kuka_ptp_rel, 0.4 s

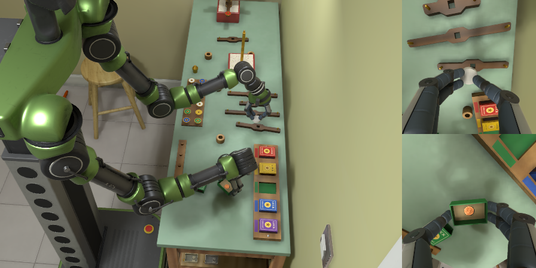R joints -25 24 74 40 -109 80, 512 59 811, 0 0 -100, 71 -71 0, 58, tips 0 -37 145, 12 38 147, -12 38 147. L joints 21 20 85 23 -72 144, 624 385 842, 0 0 -100, 97 -25 0, 15, tips 0 15 145, 12 -16 147, -12 -17 147. Torso joints 610. Base. Camera 485 -885 2259, -5 63 -77, 100 7 0

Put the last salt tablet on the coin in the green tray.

R: PTP_REL {A1 -0.10, A2 0.21, A3 -4.44, A4 -0.87, A5 3.00, A6 -3.09}
R: GRIP(43.4)
L: GRIP(0.0)
